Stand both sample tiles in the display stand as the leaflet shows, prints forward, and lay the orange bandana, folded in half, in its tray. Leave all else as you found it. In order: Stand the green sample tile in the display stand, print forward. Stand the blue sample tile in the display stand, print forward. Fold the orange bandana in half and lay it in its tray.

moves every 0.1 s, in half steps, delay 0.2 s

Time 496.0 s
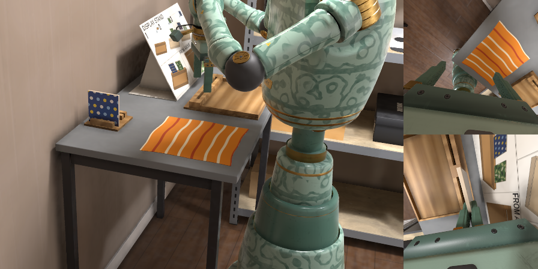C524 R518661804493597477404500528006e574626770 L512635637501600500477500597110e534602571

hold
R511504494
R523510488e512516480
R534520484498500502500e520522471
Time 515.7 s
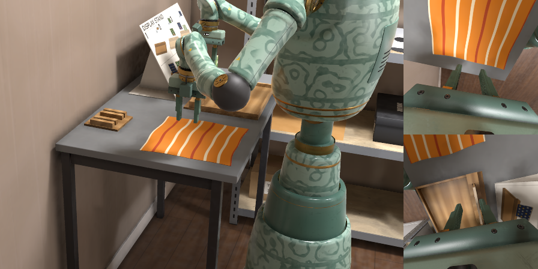C524 R516659751497599490404500528040e585631763 L503670649500600500596500473041e528619581

R509504400506498499500 L500514498
R509514402504498499500
R508532408505498497500
R506550416505500497500
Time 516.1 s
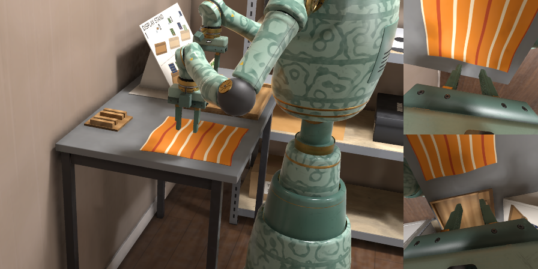C524 R517659732498600495404499528040e582632755 L503675648500600500596500473041e531622581

R505556430504500499500e514520427 L500500500
R507554444e518516438
R506542460502500500500e515510456
R503526472502500500500e507506473
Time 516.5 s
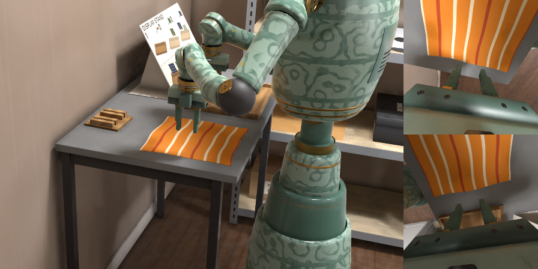C524 R519669714500600499404500527040e583636740 L503676648500600500596500473041e531622581

R501512486e502502488
hold
R502500500
R502500500
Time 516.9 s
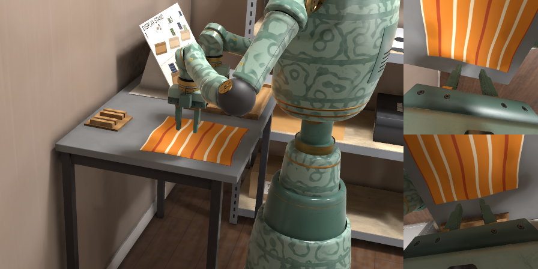C524 R519675707500600500404500527040e585637733 L503676648500600500596500473041e531622581

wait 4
R500500502
hold
hold
R500508502500498500500 L500508500
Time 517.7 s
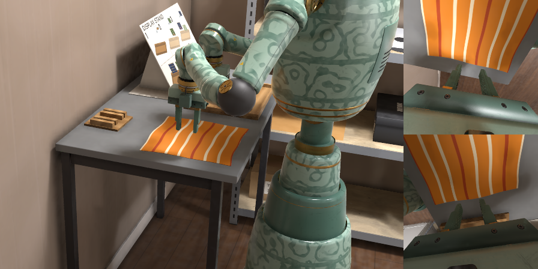C524 R519676707500600500404500527040e585637733 L503676648500600500596500474041e531622581

R500518502e502502500 L502520500500498500500e513514505
R496536501500496500500e504502503 L502536500500496500500e521520508
R493550503500496500500e504502501 L502548500500494500500e522522510
R493560503500494500500e505502495 L502560500500494500500
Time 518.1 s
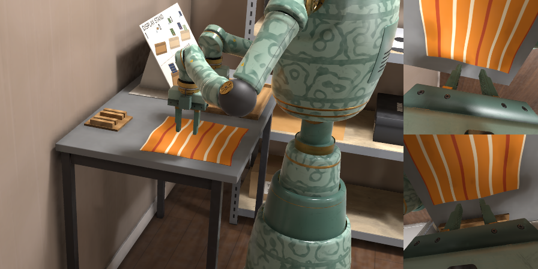C524 R519678708500600500403500526040e586638733 L503678648500600500597500474041e533623582

R495560503e503500496 L502562500
R497550504500496502500e502500500 L502552500500498502500
R498538502e502500500 L500538500500498502500
R500528500e500500498 L500526500
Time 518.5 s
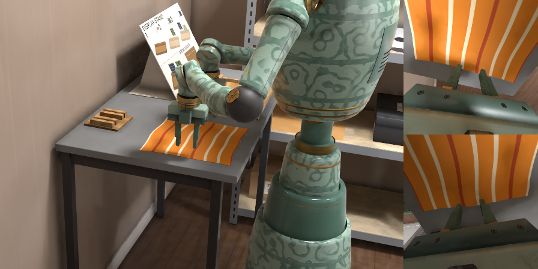C524 R518690708501600500403501522040e586638733 L503690648501600500597499478041e537628585

R500520498 L500518500
L500512498500500500497
L500512500500500500496
L500512500500500500490
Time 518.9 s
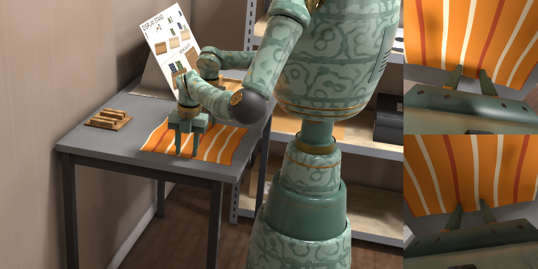C524 R517695709499600500402499521039e586637733 L503695648500600500598500479041e539629586

L498512500
L496512499502500500508
hold
hold
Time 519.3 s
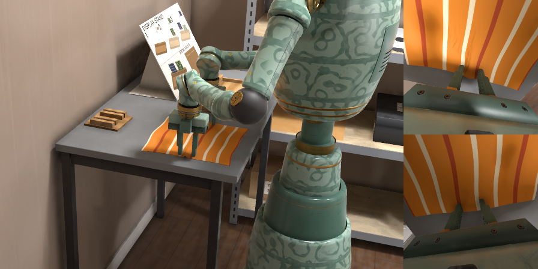C524 R517695709499600501402499521039e586637732 L504695648500600499598500478032e539630586

R502512500 L500510498
R502510500498500498490 L500510500500500500490
R502508500498500498490 L500508500500500500490
R502508498498500498490 L500508498500500502490
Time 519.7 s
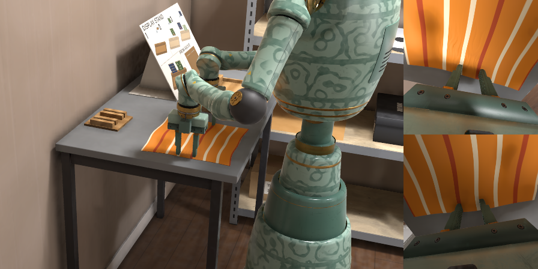C524 R517695709499600501402499521037e586637733 L504695648500600500598500478039e539630586

R502508498500500498490
R504508499500500498490
R504508499498500498490
R504508499498500498494 L498508500502500500490
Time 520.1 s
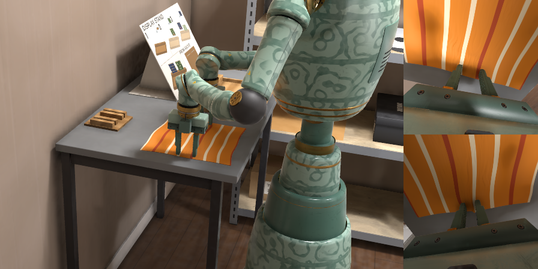C524 R517695709499600501402499521021e586637732 L503695648500600500598500478039e539630586

R504508501500500498494 L498508500500500500490
L496508499500498500490
L496508499500498502490
L498508498500500502494
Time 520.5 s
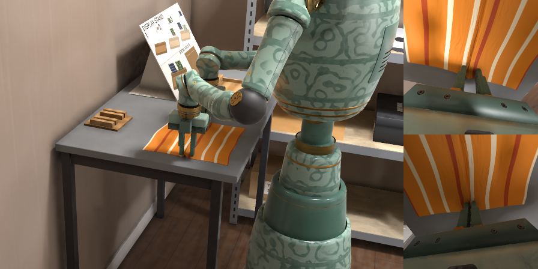C524 R517695709499600500402499521004e586637732 L504695648500600500598500478012e539630586

L498508498500500500494
R504510501
hold
hold
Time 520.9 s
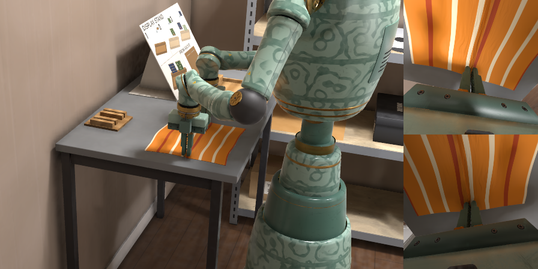C524 R517695709499600500402499521004e586637732 L504695649500600500598500479004e539630586

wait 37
R504498501 L500498498
R504484501 L500484498
R502460500500500500495e500502500 L500458498500500500495
R502438502e498500498 L500436500
